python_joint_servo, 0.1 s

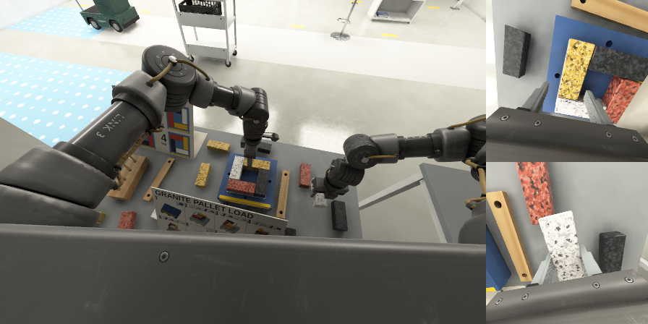R joints 80 46 -120 122 -61 -25 -15, 365 -308 78, 1 0 -100, -7 -100 0, 45. L joints 91 -9 -122 75 -59 8 -104, 513 -20 124, 0 0 -100, -99 17 0, 68. Torso joints 850. Base. Camera 117 0 731, 52 2 -85, 4 -100 0
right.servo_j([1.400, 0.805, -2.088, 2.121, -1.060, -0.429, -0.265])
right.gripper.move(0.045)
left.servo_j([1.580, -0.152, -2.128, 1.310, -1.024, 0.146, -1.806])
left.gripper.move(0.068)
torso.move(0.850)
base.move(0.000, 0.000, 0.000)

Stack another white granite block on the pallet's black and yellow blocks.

right.servo_j([1.449, 0.666, -2.056, 2.130, -1.134, -0.380, -0.082])
right.gripper.move(0.035)
left.servo_j([1.612, -0.076, -2.153, 1.310, -1.007, 0.181, -1.898])
